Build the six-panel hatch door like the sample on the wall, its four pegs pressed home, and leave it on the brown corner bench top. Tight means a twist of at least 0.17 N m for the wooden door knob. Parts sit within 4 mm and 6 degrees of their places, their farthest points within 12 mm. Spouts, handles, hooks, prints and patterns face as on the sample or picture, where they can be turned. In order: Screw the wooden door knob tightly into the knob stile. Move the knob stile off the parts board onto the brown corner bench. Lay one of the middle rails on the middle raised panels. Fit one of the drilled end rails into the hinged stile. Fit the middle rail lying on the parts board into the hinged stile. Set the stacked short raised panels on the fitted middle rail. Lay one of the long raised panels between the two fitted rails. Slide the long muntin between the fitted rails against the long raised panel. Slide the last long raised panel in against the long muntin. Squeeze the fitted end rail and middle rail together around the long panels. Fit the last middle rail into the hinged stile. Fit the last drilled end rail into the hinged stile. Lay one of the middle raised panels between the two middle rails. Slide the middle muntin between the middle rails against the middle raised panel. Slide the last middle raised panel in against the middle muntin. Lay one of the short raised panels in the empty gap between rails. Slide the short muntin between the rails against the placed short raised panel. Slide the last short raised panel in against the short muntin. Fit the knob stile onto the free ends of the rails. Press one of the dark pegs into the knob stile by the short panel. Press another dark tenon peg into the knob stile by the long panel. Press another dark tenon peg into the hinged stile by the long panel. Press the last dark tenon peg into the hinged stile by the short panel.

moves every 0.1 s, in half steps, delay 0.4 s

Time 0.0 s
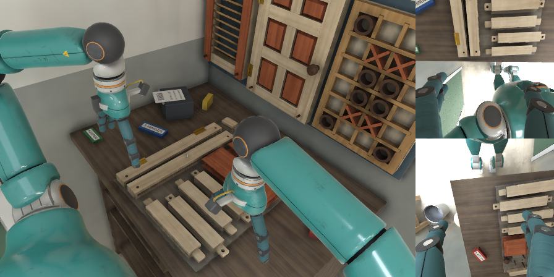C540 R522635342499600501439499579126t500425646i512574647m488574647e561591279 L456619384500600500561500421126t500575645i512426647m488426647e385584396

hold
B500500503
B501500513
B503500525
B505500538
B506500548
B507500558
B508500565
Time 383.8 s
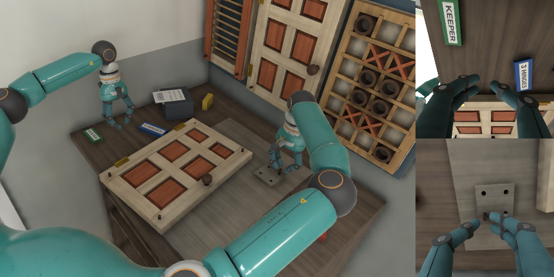C540 R568672423500600500432501574016t500483645i512516647m488516646e565615349 L435663460516598484571500571018t500518646i512483647m488483647e378621414

hold
hold
Rt500505500i500494500m500495500
hold
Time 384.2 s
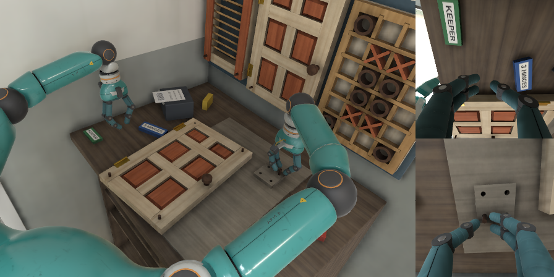C540 R567674423500600500432500573016t500483645i512516647m488516646e565615348 L435663460516598484571500571018t500518646i512483647m488483647e378621414

Rt500505500
Rt500505500i500494500m500495500
Rt500505500i500494500m500495500
Rt500505500i500494500m500495500
Rt500500499i500499499m500495500
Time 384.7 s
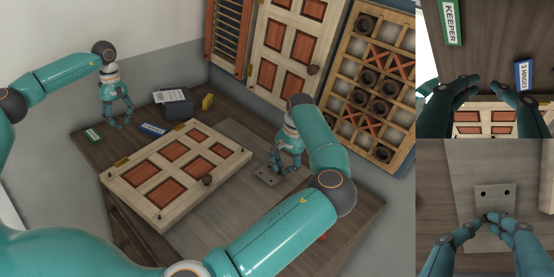C540 R567674423500600500432500573008t500487646i512512647m488513647e565615348 L435664460516597484571500571018t500518646i512483647m488483647e378621414

R500500500t500503498i500496498m500499499
Rt500507497i500493497m500497498
Rt500511495i500490496m500495497
Rt500511495i500489495m500494497
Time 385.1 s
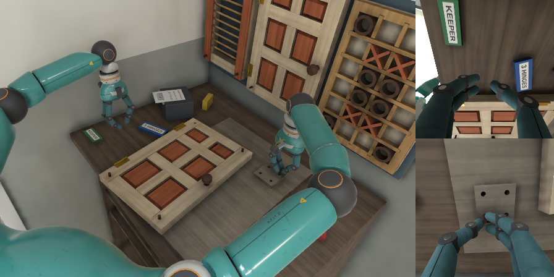C540 R567674423500600500432500574001t500491646i512509648m488508647e565615348 L435664460516597484571500571018t500518646i512483647m488483647e378621414

Rm500496498
R500496500t500508496i500488495 L504500489
R500488500 L514500469502504499500
R500482500 L528498444502508499500
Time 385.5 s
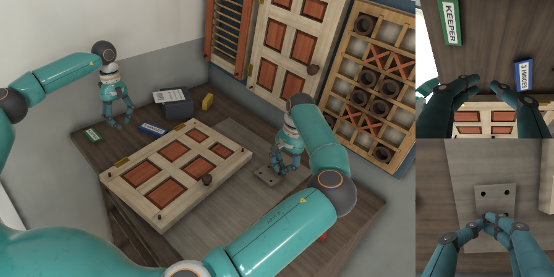C540 R567674423500600500432500574000t500493645i512509647m488504645e565615348 L435664460516597484571500571018t500518646i512483647m488483647e378621414

R500478500 L540496420502512499500
R498470501e497496502 L547498402502516499500e484488495
R494456505e491486504 L551498392502516499500e492486493
R476454518501504502500e479478518 L553496388500516497500e503488500
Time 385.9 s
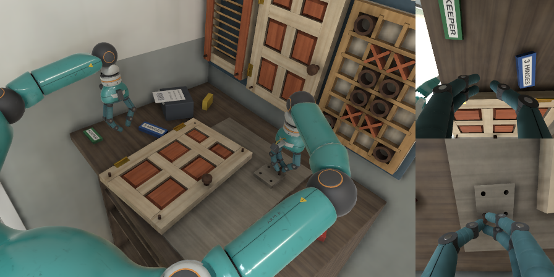C540 R567672423500600500432500574000t500493645i512509647m488503644e565615348 L437664455516598485572499569018t500518646i512483647m488483647e377620414

R446464538502510506500 L553496388500518497500
R430480553502516509500 L553498390500518497500
R423492558502518509500 L554498389500516497500
R425498556502518509500 L554496389500516497500
